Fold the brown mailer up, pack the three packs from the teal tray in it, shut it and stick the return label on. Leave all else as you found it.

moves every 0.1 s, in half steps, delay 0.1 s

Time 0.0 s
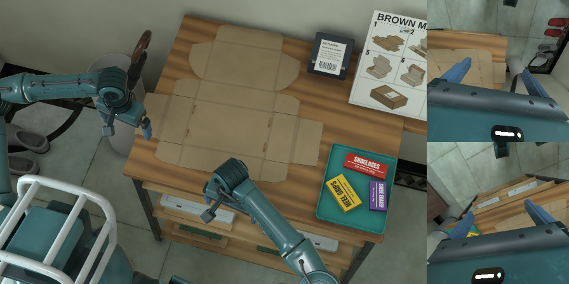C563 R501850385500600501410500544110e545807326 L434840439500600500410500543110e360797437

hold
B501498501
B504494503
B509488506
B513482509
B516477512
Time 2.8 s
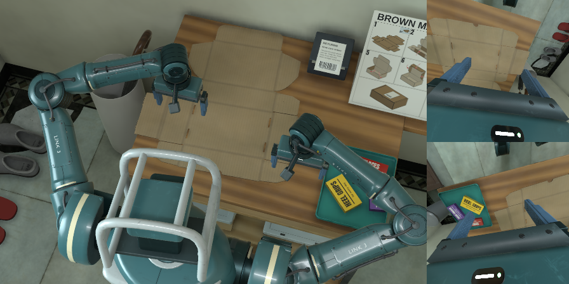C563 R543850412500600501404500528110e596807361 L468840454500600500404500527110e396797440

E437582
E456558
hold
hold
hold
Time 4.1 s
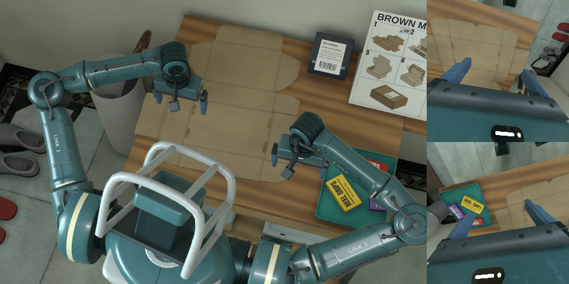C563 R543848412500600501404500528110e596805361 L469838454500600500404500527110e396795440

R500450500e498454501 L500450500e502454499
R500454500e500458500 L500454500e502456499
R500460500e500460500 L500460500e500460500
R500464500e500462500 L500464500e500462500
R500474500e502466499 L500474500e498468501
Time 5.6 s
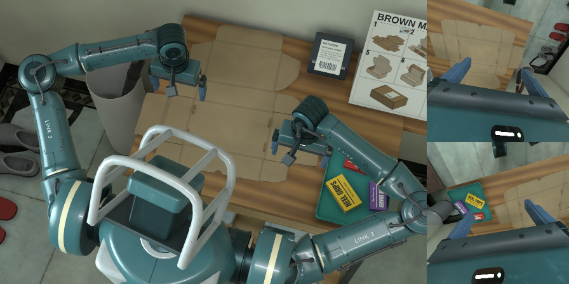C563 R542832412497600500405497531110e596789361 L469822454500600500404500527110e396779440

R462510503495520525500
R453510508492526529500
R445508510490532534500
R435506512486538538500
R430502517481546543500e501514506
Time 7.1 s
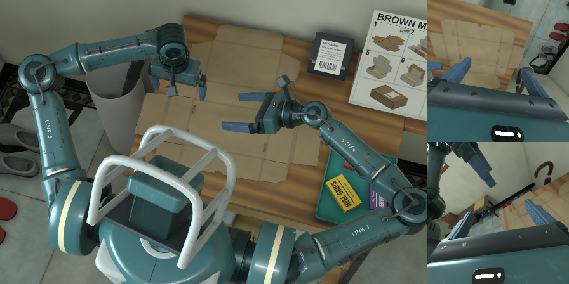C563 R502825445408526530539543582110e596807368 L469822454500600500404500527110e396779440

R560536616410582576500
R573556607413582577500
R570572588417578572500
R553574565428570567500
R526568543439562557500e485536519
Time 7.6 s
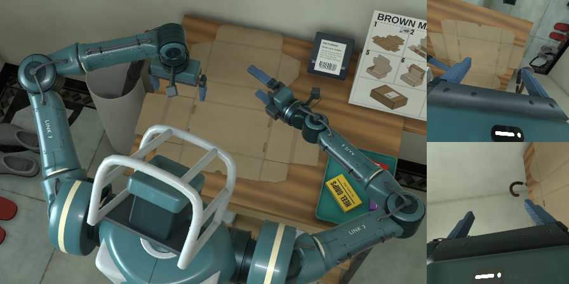C563 R519838473438514577513599492110e594817370 L469822454500600500404500527110e396779440

R497558521448552548500e480528528
R480548505453546541500e478526531
R487548495452546537500e477524529
R505554487448550539500e480518523
R530564479443558542500
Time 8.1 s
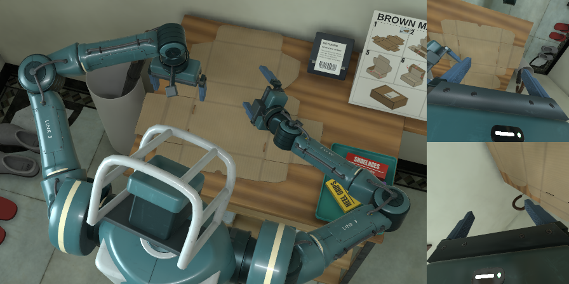C563 R518853476468536588458577453110e589826376 L469822454500600500404500527110e396779440

R554570469438564542500
R561572456437564540500
R557566445439562535500
R551556437442558531500
R542548432444552528500
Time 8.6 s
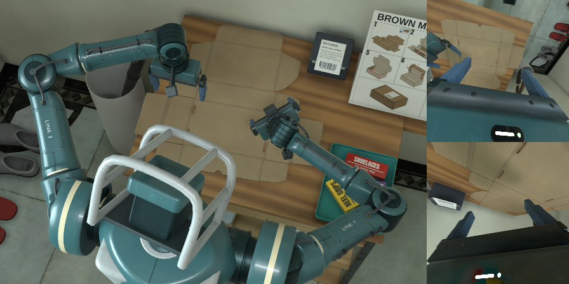C563 R532871465494575566410525464110e588828377 L469822454500600500404500527110e396779440

R532538429449548523500
R521528429453544519500
R515520432456538515500
R511512437459532511500
R507508443464526509500
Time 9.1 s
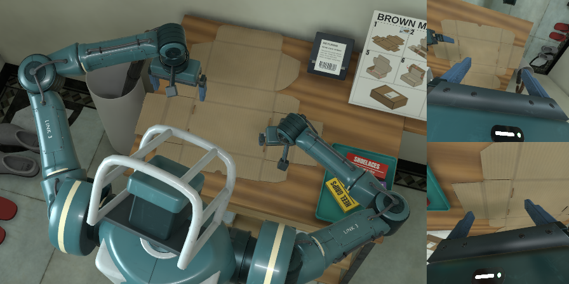C563 R538880446497596528400497500110e589829375 L469822454500600500404500527110e396779440

R505504451470522508500
R504500458474518506500
R503498465479514504500
R501498475486510503500
R499498485490506503500
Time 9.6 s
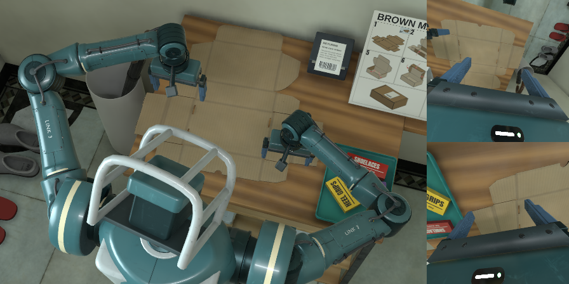C563 R539880434494600505402493520110e590829374 L469822454500600500404500527110e396779440

R501500493
hold
hold
hold
L487544497499498498490
L475590495498498496480
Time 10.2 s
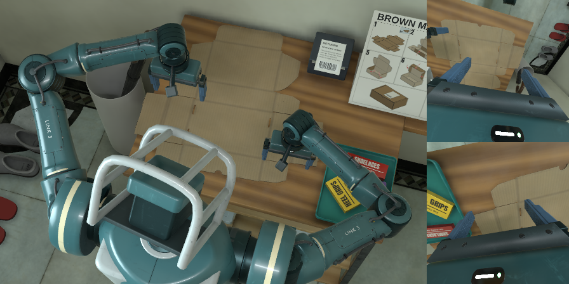C563 R539880432493600502403493522110e590829373 L469822454500600500404500527110e396779440

R498500501 L469608495498498496500
L469604495498498496482
L471604495498496496500e462542496
L471604495500496496489e466542495
L471604495e469548495
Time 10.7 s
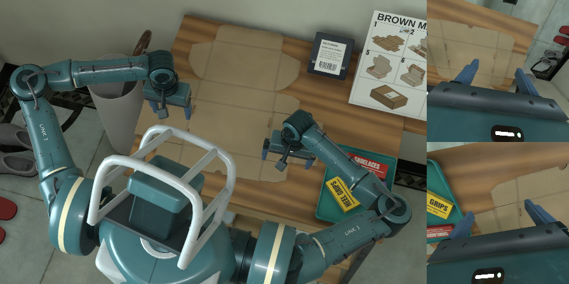C563 R539880432493600502403493522110e590829374 L461849453503600499403504525080e386792440

L471604495498498496489e475550495
L471604495498496496500e471548492
L471596495e476542492
L483558497499498498500
L495520498
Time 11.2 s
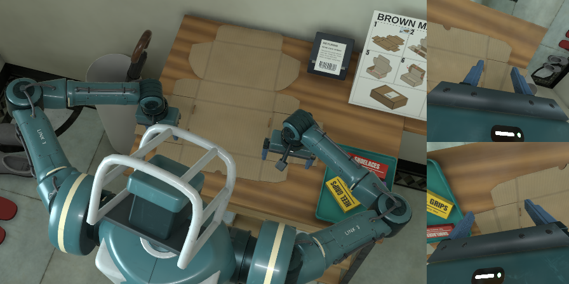C563 R539880432493600502403493522110e590828374 L453878452506600498403506522060e378805439

hold
hold
R498512501499500498487 L499512503
R496526502499500498475 L497526504
R496532502500500500500 L496532502
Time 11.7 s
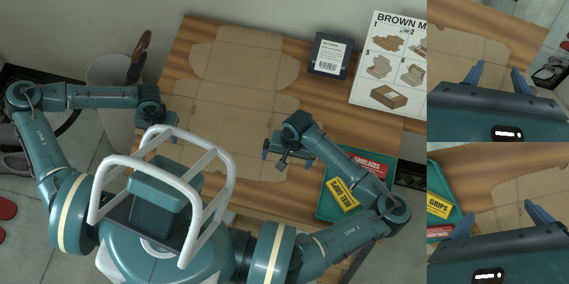C563 R539881432493600501403493522106e590829374 L452881452507600498403507522060e378806438

R496532500500500500476 L497532499
R496532500 L497532499
R496532502500500500481 L496530502
R496530502 L496530502
R496530500 L498530501
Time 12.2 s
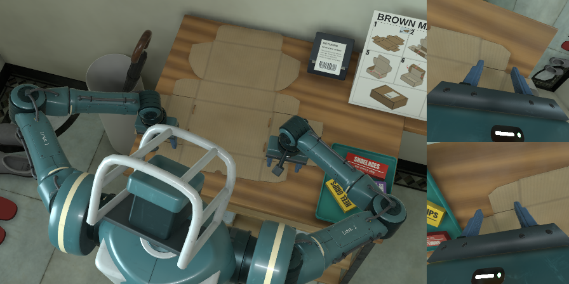C563 R538890433493600501403493522064e588833374 L451890452506600498403507522060e378811439

R496530500 L498530501
R498530501 L500528500
R500524500 L502522499
R500514500 L502516499
R498508501 L500508500
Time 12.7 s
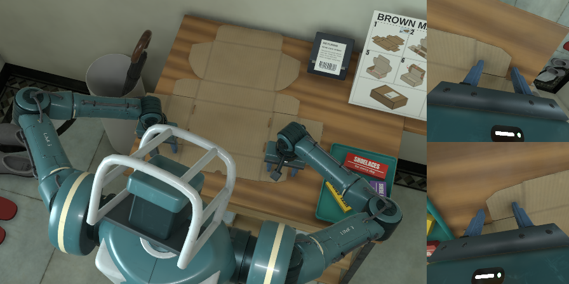C563 R537898433494600501403494522060e587836374 L451898452506600498403507522060e380814439

hold
hold
R490508503 L508504498
R482506504 L516506496e515498508
R476506505 L522506496
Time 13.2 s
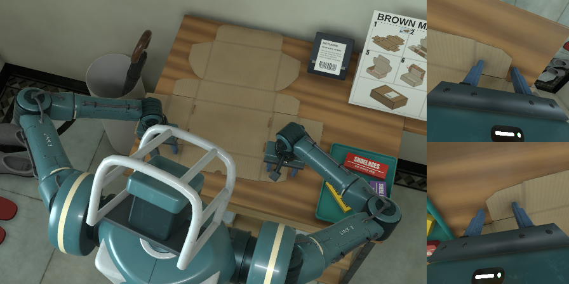C563 R537898433495600501403495522061e586836375 L451898452506600499403506522061e380815439

R475506503 L524504495
R483504502 L518504496
R485502501 L513502496499502494500
R480498492501500506500 L508496494499504494500
R473494482501504506500 L504494494499506494500
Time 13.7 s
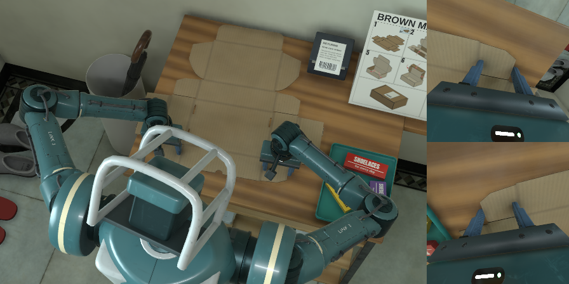C563 R535898434496600501403496522061e585837377 L453899452504600499402504521062e383814441

R469492478502506504500 L498492492499508494500
R467494478502506504500 L496494491499508494500
R467496478501506506500 L496496491497508495500
R470496479501506506497 L497494490497508495497
R479488488502502508500 L501488493498506492500
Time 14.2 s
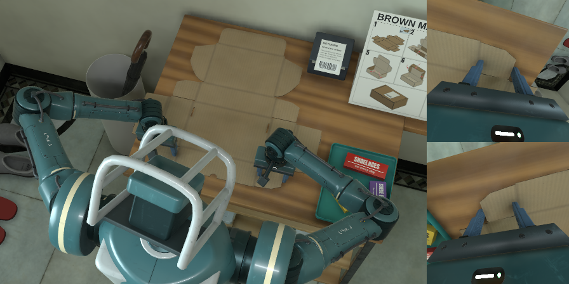C563 R530897428496600501404495528061e585838375 L450898450505600498404505527062e379814439

R485480496504500512494e508488494 L508480494497504490494
R486468503504500513500 L513468496496502487500
R478460504504498516495 L520458495496502484494
R474456506504498518500 L525456492496500482500
R467458510505500520494 L532460488494502483495
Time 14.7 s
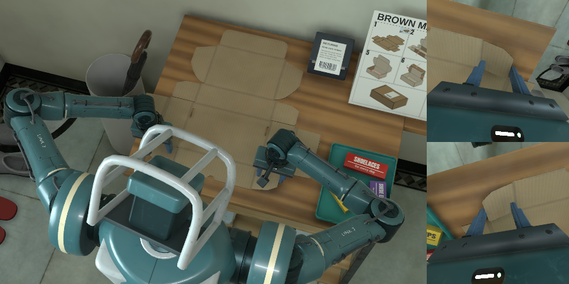C563 R529891426490599503405489529053e588835373 L449891450511599497405511528053e374811436

R461466511505500520500 L537466489493502481500
R457476512505498520494 L542474486493502481494
R453486512504498518500 L546484484494500483500
R451496513504500518495 L547496483494502483495e512506507
R451508513504500516500 L546508484494502483500e512508507
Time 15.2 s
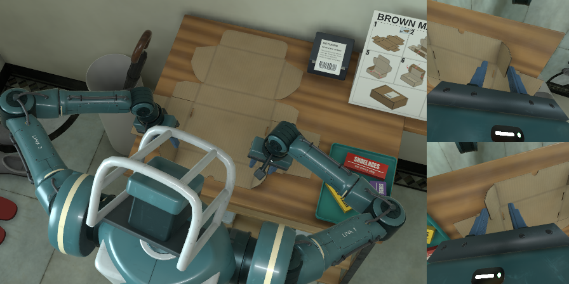C563 R521880428477597507407476528044e587834374 L457880448523597494407524528044e374809436

R453518514504498516496 L544518485493500486496
R459526511503498514500 L539526485493500486500
R465532511503500514496 L534530488494500487496
R470538508502500513500 L528536488493500490500
R469522509504500513496 L533520490496500487496
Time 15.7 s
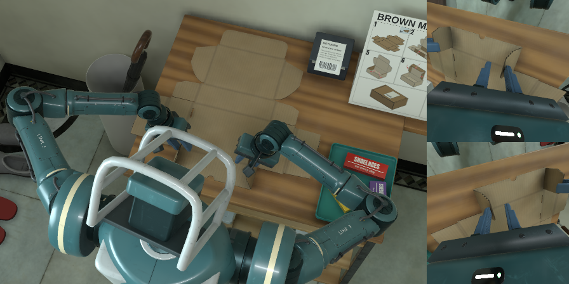C563 R510881432466593510411464527030e584838377 L468882444535593489411536527031e377812438

R472518507504500513500 L526520489497500486500
R477524507504500512500 L521526494496500488500
R483528506504500507500 L518528496498500492500
R486530503502500504500 L515530495
R490532503 L509530496499500498500
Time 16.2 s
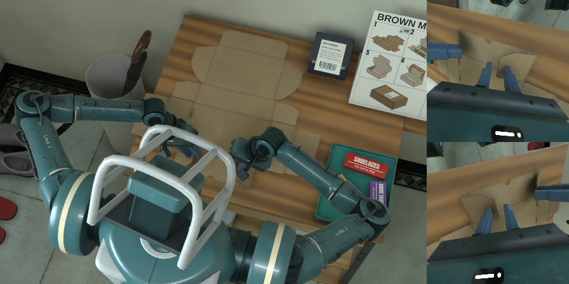C563 R503888434456589513415454525026e581844376 L475889442544589487415546526027e380818439

R494530501 L504528498
R497518499 L502518499
R502506499
R502504499
hold
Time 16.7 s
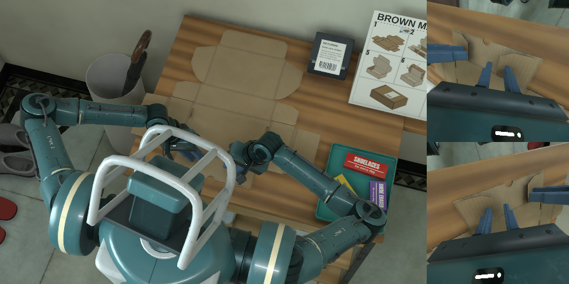C563 R501893434455588514415453525026e580846376 L476894442545588486415547526026e381821439

hold
R526458503496500487500e509466518 L481458516504500513500e499462507
R549416509491500473508e513438536 L464416536509500527508e500432509
R565408528491500469500 L460408560511500530500e507430510
R574426546489500470509 L465428578509500531511
R578460568492500475500 L474462600506500526500
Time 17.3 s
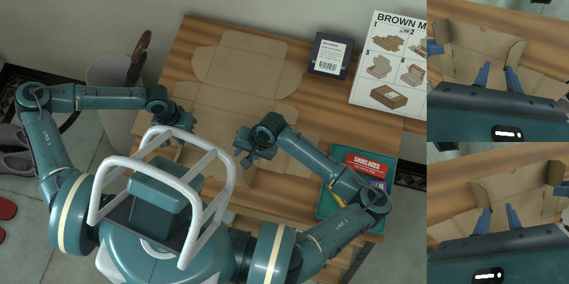C563 R512878438472596509408471527038e581836382 L469879451528596492409529528039e382810440

R579494583494500483507 L482492616504500518507
R580514590496500487500 L484512622504500513500
R578518591496500488508 L486518621505500511507e555504517
R577520591498500487500 L488520620505500511500
R576528590498500487504 L487526618505500511504
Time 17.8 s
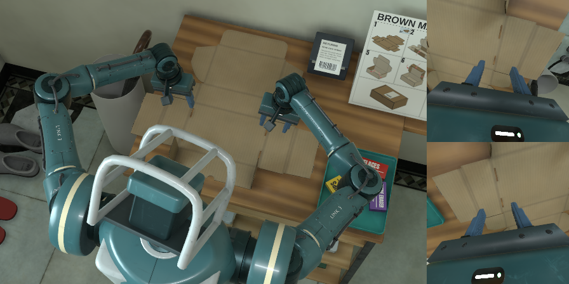C563 R534877461486599503405486529056e576829392 L464878482513599496405514529056e393808445

R565552577499500489500 L490552601504500509500
R552570559500500491500 L493572580504500507500
R529552532 L495552545503500505500
R510518511 L498518514
hold
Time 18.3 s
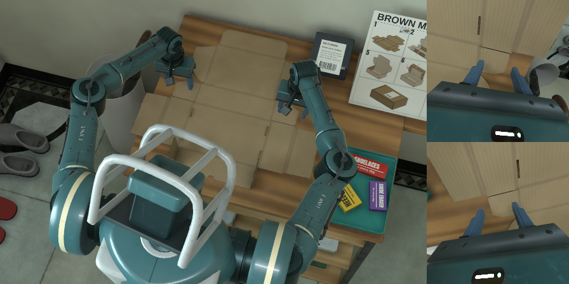C563 R547890476493600501405493529060e562829402 L462890503507600497405507529060e413817447

hold
hold
hold
R498502501
hold
hold
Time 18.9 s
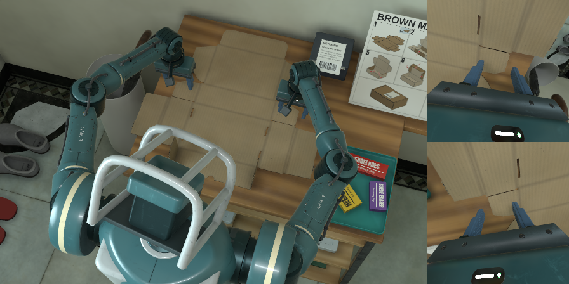C563 R547890477494600502405493529060e562829402 L462890502507600498404507529060e413817447

hold
R499522503 L496522500
R497542504 L493542499
R496544502 L495544498
R495530503 L502530499
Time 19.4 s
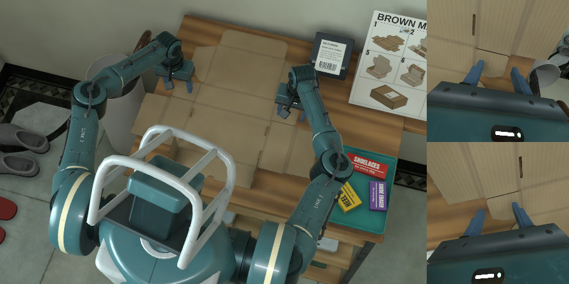C563 R547896477493600502405493529060e560831402 L461896502506600497404507529060e413820447

R490516503 L510516497
R485508505 L518508496
R479508506e487496509 L521508494e513496500
R475508508 L523506493499502498500
R480506505 L519504493
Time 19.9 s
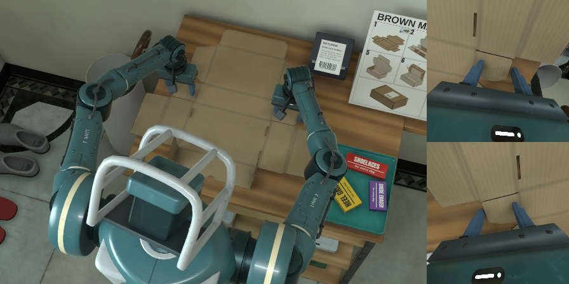C563 R545898478495600502405495530061e557832404 L463898502505600498404505528061e416821446

R486502503500498504497 L513502494498502496497
R490492503502498508500 L509490496496502493500
R490476503503498510494 L511474495496502488496
R486460503504500512500 L513460496496502487500
R479454506505500515495 L521454492495502485495
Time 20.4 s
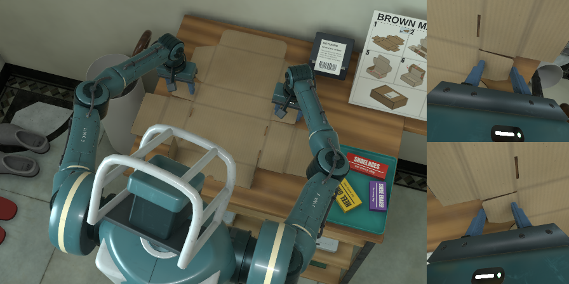C563 R545895478492600503405492529056e558831403 L463895502508600498405509529056e414820447

R475456508504498518500 L524456490495502485500
R467458510504498518495 L532460488494502483495
R461464511504498518500 L538466486494500483500
R455474513504498518495 L544476485494502483495
R451486513504498518500 L546486484494502483500
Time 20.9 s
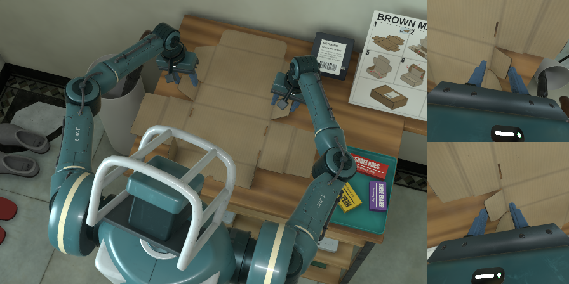C563 R540882480480598506406480529045e562828403 L468883500520598495406521528045e410816447

R447496515505498515495 L547496483495502485495
R447510515504500516500 L547508483493502486500
R453522514504500516495 L545518482493500486495e514512502
R459530511503498514500 L541526484494500487500
R465536511502498513496 L537532484492502488496
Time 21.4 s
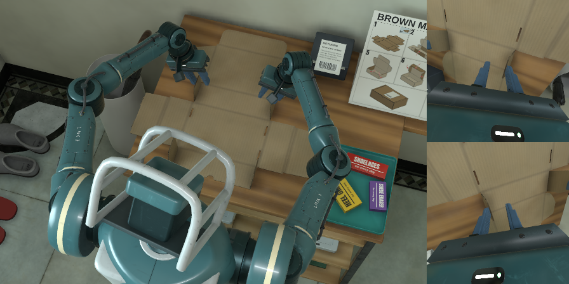C563 R528878483468594511410467527034e559828404 L480879497533594492410534528034e412815447

R470542508502500513500 L530538488493500490500
R468524512504500513496 L523538488496500491497
R472518507504500512500 L526520489496500487500
R479524506504500512500 L523524493496500488500
R480530505 L520530495498500492500
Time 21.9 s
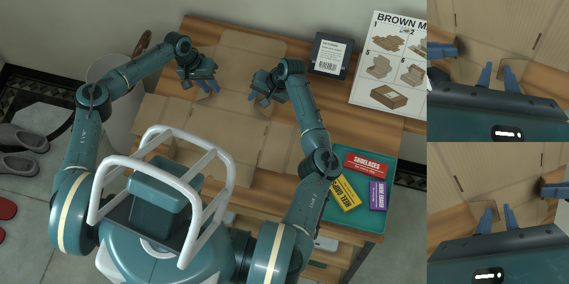C563 R520886486458590512414456526026e554833405 L487886494542590487414544526027e415822446

R486530503502500504500 L515532495
R490530503 L510530497499500498500
R495528503 L504528498
R498518501 L500518500
R500508500
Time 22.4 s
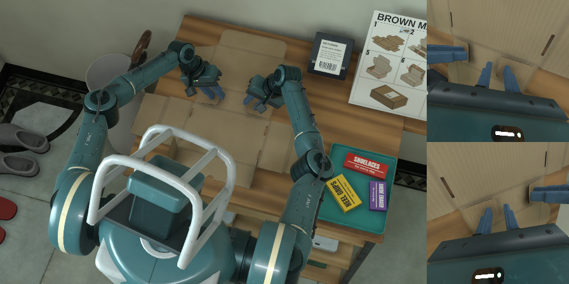C563 R517893487456589514415454525026e550836405 L490894493545588486416547526026e419827445

L500504500
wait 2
R518460482497492486503e536478496 L480460492509512513505
R534418465497480470514e561454492 L465420479517526525520e456426515
R533410450503462465500 L470418461523542524500
R521430443505446466514 L482448446523558520521
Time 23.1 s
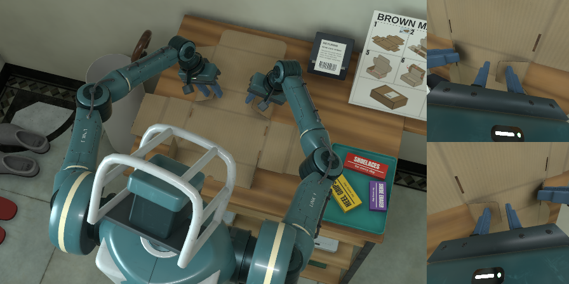C563 R519887484462592511411460522033e556831404 L488888492538592488414540533035e414820447

R514448437505440471500 L492468439522566513500
R507458432505436475514 L500478433522566509520
R499470422504434480500 L506488421520566504500e482478500
R496480415503434483513 L510498412517568498519e479482499
R490490409503432487500e541494471 L514508406513570494500
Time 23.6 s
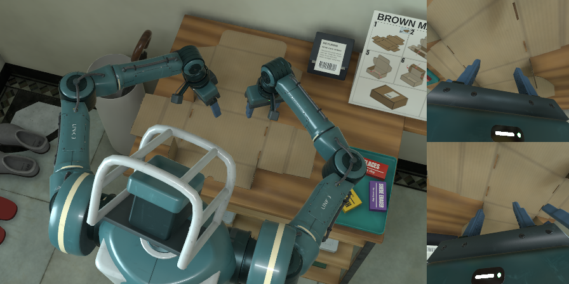C563 R523871465487599503407489465063e568824400 L485876474519598495448514584075e407810447

R486496404500430491512e539494470 L516514401512570492519
R486496404500432491500 L521516398511568490500
R486502404500432491509 L527528397506566490513
R485522407500434491500 L542550405500554491500
R484538414499442494500 L553566418495538494500
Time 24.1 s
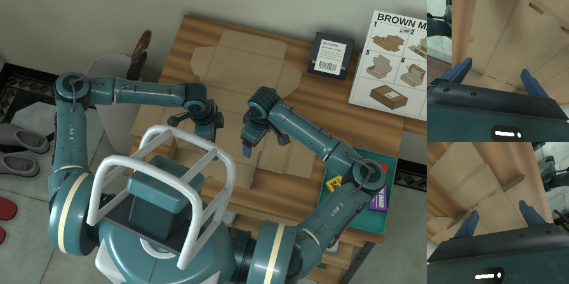C563 R519870440497600501445499416091e578823392 L491881447522597493512505599110e406811447

R489528447498464496500 L537546453495520498500
L513516485
R499500498
hold
hold
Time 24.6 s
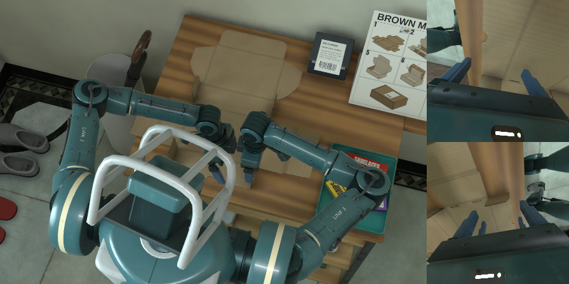C563 R517875428500600500471500404091e580826389 L498890435523596486530507595110e414818447

hold
R502532495 L499518498
R503562492 L498536496
R503570496 L499540498
R502560504500498500496 L500532500
R503540510 L500526500
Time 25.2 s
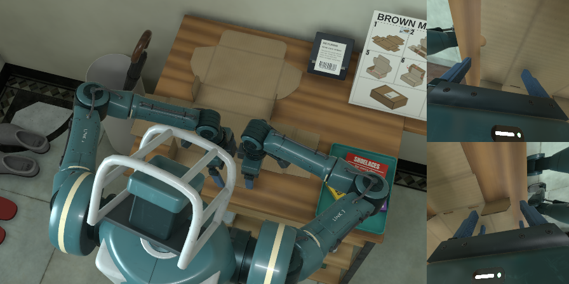C563 R518886427500600500470500404091e580831387 L498896435523596486530507595110e414822446

R504518513 L499526498
R504504513
R504500513
R505490515
R504480518
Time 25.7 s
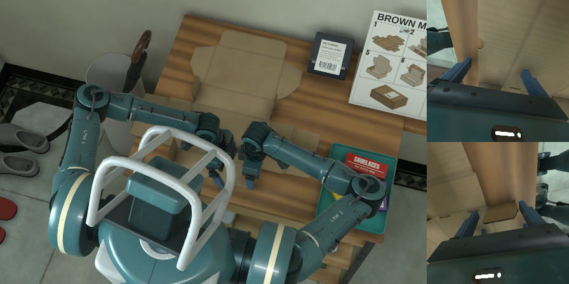C563 R518891430500600500471500404087e579833387 L498897435524597490529503596109e414822446

R507474523
R510472529502500499497
R511472537 L496522496
R513474545
R513480549e491478518
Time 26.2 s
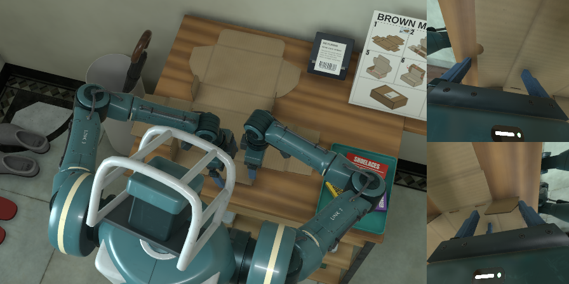C563 R520884435500600500472500404086e578829390 L499897436525596491529502596110e414822446

R515486553
R516496555
R518506554
R517516552
R516524546
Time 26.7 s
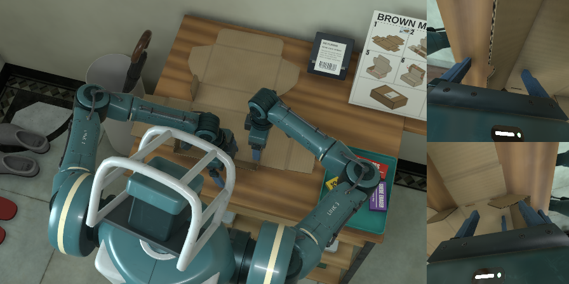C563 R523879447500600499472499404086e574825394 L499898436525596491530502596110e414822446

R510526529
hold
hold
hold
R504522509502498499500
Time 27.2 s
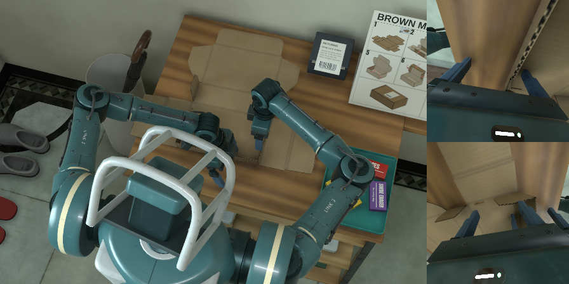C563 R524879453500600499471499404085e572825397 L499898436525596491530501595110e414822446

R509524518503496501500 L496518491
R510524520504496500500 L496502491
R507522514504496498500 L496484493e499484503
R504518507 L502474504491496504500
R503516501 L510474524496492502500
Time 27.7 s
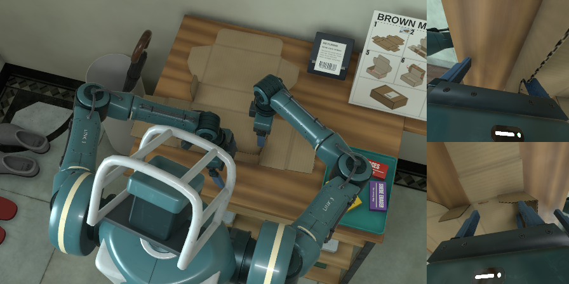C563 R526881457499600499474499403085e570825398 L498896435523597488530505595110e414821446

L507486555
L499494579
L495502585
L496510573
L500516545
